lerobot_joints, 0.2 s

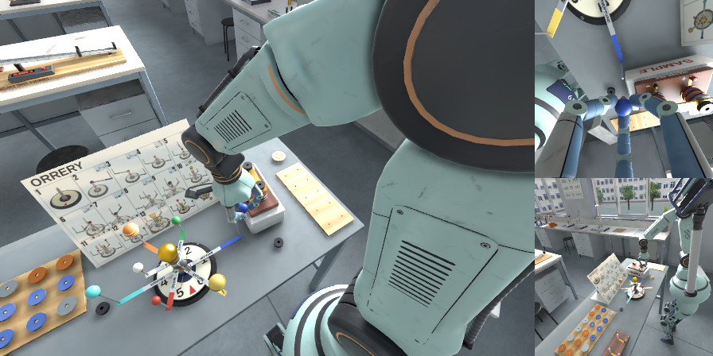R joints -15 1 128 -12 48 72, 323 53 1040, -1 -13 -99, 66 -75 9, 21, tips 0 -19 147, 15 9 147, -16 9 147. Torso joints 294. Base. Camera 35 168 1540, 52 -35 -78, -55 -84 0
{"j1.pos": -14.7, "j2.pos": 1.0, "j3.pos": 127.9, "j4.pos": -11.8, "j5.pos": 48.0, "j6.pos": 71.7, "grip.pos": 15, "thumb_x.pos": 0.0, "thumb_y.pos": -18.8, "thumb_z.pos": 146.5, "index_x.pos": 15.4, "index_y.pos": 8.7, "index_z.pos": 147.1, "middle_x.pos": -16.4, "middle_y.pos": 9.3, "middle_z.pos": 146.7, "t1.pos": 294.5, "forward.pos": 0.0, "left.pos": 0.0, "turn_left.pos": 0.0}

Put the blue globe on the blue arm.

{"j1.pos": -17.6, "j2.pos": 2.7, "j3.pos": 126.7, "j4.pos": -11.2, "j5.pos": 47.8, "j6.pos": 74.2, "grip.pos": 4, "thumb_x.pos": 0.0, "thumb_y.pos": -15.7, "thumb_z.pos": 145.2, "index_x.pos": 10.0, "index_y.pos": 6.2, "index_z.pos": 144.9, "middle_x.pos": -11.8, "middle_y.pos": 6.8, "middle_z.pos": 144.7, "t1.pos": 294.5, "forward.pos": 0.0, "left.pos": 0.0, "turn_left.pos": 0.0}
